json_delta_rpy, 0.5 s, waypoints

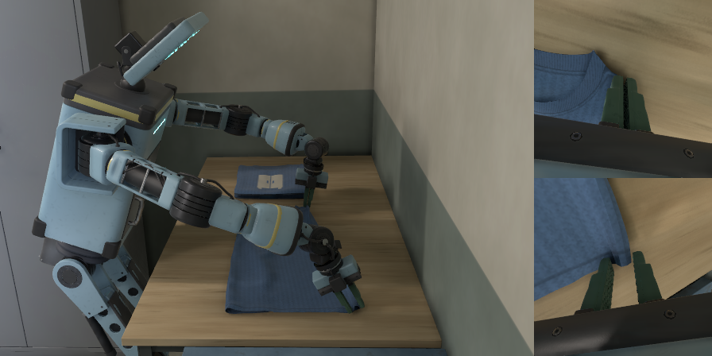R 681 -363 25, 47 0 -88, 88 -3 47, 23. L 583 298 27, -17 0 -99, 99 -2 -17, 2. Base. Camera 529 -1630 831, -4 94 -34, 100 3 -3

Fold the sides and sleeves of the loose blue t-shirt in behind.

{"right": {"position": {"x": 17.3, "y": 1.1, "z": 9.9}, "rotation": {"roll": 0.0, "pitch": 0.8, "yaw": 0.0}, "grip": 0.27}, "left": {"position": {"x": 0.0, "y": 0.1, "z": 0.1}}, "base": {"forward": 0.2, "left": 0.0, "turn_left": 0.0}}
